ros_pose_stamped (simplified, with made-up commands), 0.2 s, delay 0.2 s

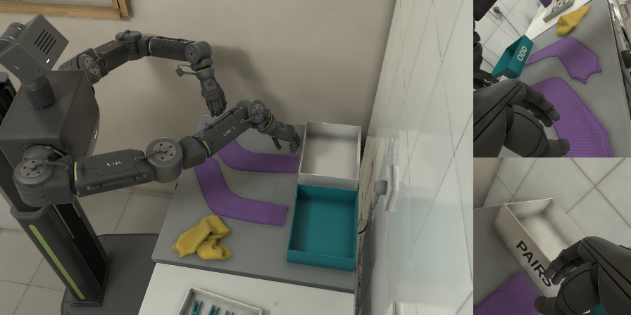R 691 93 88, 4 0 -100, 100 7 4, 24, tips 12 21 104, 18 58 106, 4 58 105, -10 58 102, -24 60 92. L 450 266 88, 2 -4 -100, -42 91 -4, 24, tips 12 -21 104, 17 -57 105, 4 -58 105, -10 -59 102, -23 -60 92. Base. Camera 617 -898 1160, -5 66 -75, 100 1 -6
right_pose: {position: {x: 0.6907, y: 0.0934, z: 0.0880}, orientation: {x: 0.681, y: 0.732, z: 0.015, w: 0.016}}
right_gripper: {position: 0.0238}
right_thumb: {thumb_x: 0.0123, thumb_y: 0.0212, thumb_z: 0.1044}
right_index: {index_x: 0.0175, index_y: 0.0575, index_z: 0.1055}
right_middle: {middle_x: 0.0036, middle_y: 0.0578, middle_z: 0.1055}
right_ring: {ring_x: -0.0103, ring_y: 0.0582, ring_z: 0.1022}
right_little: {little_x: -0.0236, little_y: 0.0605, little_z: 0.0916}
left_pose: {position: {x: 0.4499, y: 0.2664, z: 0.0882}, orientation: {x: -0.213, y: 0.977, z: -0.021, w: 0.006}}
left_gripper: {position: 0.0235}
left_thumb: {thumb_x: 0.0124, thumb_y: -0.0214, thumb_z: 0.1042}
left_index: {index_x: 0.0172, index_y: -0.0573, index_z: 0.1051}
left_middle: {middle_x: 0.0036, middle_y: -0.0577, middle_z: 0.1053}
left_ring: {ring_x: -0.0102, ring_y: -0.0585, ring_z: 0.1021}
left_little: {little_x: -0.0230, little_y: -0.0599, little_z: 0.0917}
base: {forward: 0.0000, left: 0.0000, turn_left: 0.000}

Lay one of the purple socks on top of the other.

right_pose: {position: {x: 0.6906, y: 0.0941, z: 0.0513}, orientation: {x: 0.681, y: 0.732, z: 0.016, w: 0.015}}
right_gripper: {position: 0.0242}
right_thumb: {thumb_x: 0.0123, thumb_y: 0.0212, thumb_z: 0.1051}
right_index: {index_x: 0.0175, index_y: 0.0577, index_z: 0.1056}
right_ring: {ring_x: -0.0103, ring_y: 0.0581, ring_z: 0.1022}
right_little: {little_x: -0.0235, little_y: 0.0603, little_z: 0.0916}
left_pose: {position: {x: 0.4500, y: 0.2666, z: 0.0519}, orientation: {x: -0.213, y: 0.977, z: -0.021, w: 0.006}}
left_gripper: {position: 0.0236}
left_thumb: {thumb_x: 0.0125, thumb_y: -0.0211, thumb_z: 0.1043}
left_index: {index_x: 0.0172, index_y: -0.0575, index_z: 0.1052}
left_middle: {middle_x: 0.0036, middle_y: -0.0579, middle_z: 0.1053}
left_ring: {ring_x: -0.0103, ring_y: -0.0580, ring_z: 0.1021}
left_little: {little_x: -0.0229, little_y: -0.0605, little_z: 0.0921}
base: {forward: -0.0001, left: 0.0002, turn_left: 0.000}
